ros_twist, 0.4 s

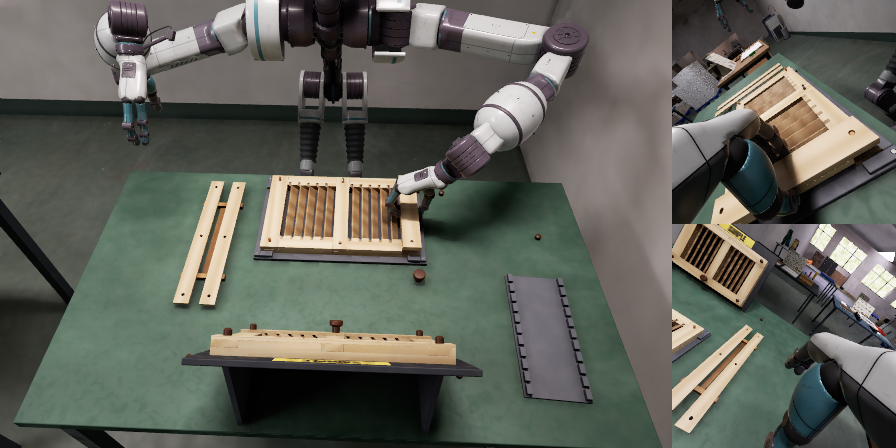R 501 -459 279, 0 0 -100, 100 0 0, 119, tips 21 -14 152, 30 130 154, 6 130 155. L 581 251 51, 2 -2 -100, -1 100 -2, 44, tips 22 -25 153, 34 -89 154, 9 -89 154. Base. Camera 1493 80 1055, -64 -3 -76, -4 100 0

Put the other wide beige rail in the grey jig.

right_twist: {linear: {x: 0.000, y: 0.000, z: 0.000}, angular: {x: 0.00, y: 0.00, z: 0.00}}
right_gripper: {position: 0.119}
right_thumb: {thumb_x: 0.000, thumb_y: 0.000, thumb_z: 0.000}
right_index: {index_x: 0.000, index_y: 0.000, index_z: 0.000}
right_middle: {middle_x: 0.000, middle_y: 0.000, middle_z: 0.000}
left_twist: {linear: {x: -0.011, y: -0.001, z: -0.006}, angular: {x: 0.00, y: -0.03, z: 0.00}}
left_gripper: {position: 0.030}
left_thumb: {thumb_x: 0.000, thumb_y: 0.000, thumb_z: 0.000}
left_index: {index_x: 0.000, index_y: 0.000, index_z: 0.000}
left_middle: {middle_x: 0.000, middle_y: 0.000, middle_z: 0.000}
cmd_vel: {linear: {x: 0.000, y: 0.000}, angular: {z: 0.000}}
